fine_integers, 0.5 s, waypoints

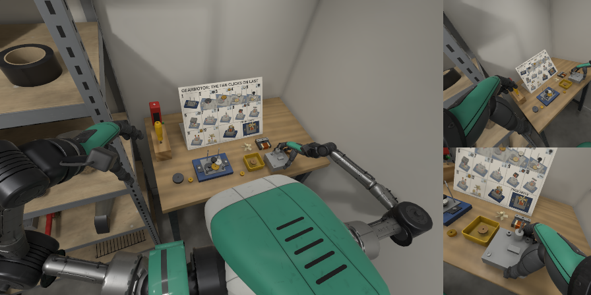R 485 -322 52, -6 40 -91, 99 13 0, 82, tips 15 0 126, 21 96 125, 4 97 126, -12 97 121, -27 93 108. L 276 253 458, 14 -36 -92, -96 17 -21, 90, tips 15 6 124, 21 -99 125, 4 -100 125, -12 -100 122, -28 -100 105. Base. Camera -24 163 850, 60 -21 -77, -21 -97 11
48493,-32242,5214,-18478,-21054,-3873,8161,1469,22,12569,2083,9644,12521,396,9722,12553,-1236,9735,12146,-2695,9276,10787,27646,25263,45776,18614,-23078,5682,9022,1526,572,12444,2077,-9942,12529,408,-9959,12531,-1245,-10000,12169,-2816,-9976,10483,0,0,0

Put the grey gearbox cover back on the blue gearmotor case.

48780,-28100,14364,-18467,-21070,-3886,6660,1477,5424,11770,2004,6040,12316,391,7977,12445,-1223,8708,12223,-2725,9447,10777,27571,25335,45781,18613,-23076,5693,9029,1531,482,12424,2073,-9937,12531,405,-9939,12532,-1248,-9980,12172,-2817,-9974,10490,-17,-6,-2
